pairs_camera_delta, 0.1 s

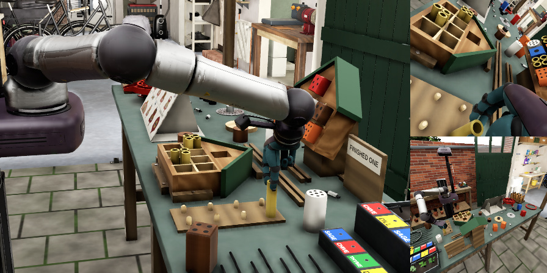R 154 104 1195, -2 95 31, -5 -31 95, 17, tips 15 29 124, 24 61 125, 6 62 125, -10 40 65, -21 39 59. Base. Camera 561, 2 -95 -31

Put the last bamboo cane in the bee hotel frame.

position x=+0 y=-6 z=-2 grip=-16 thumb thumb_x=+1 thumb_y=+12 thumb_z=-3 index index_x=-1 index_y=-5 index_z=-1 middle middle_x=-1 middle_y=-5 middle_z=-2 ring ring_x=+0 ring_y=+0 ring_z=-3 little little_x=+1 little_y=+0 little_z=-2 | base forward=+0 left=+0 turn_left=+0.0
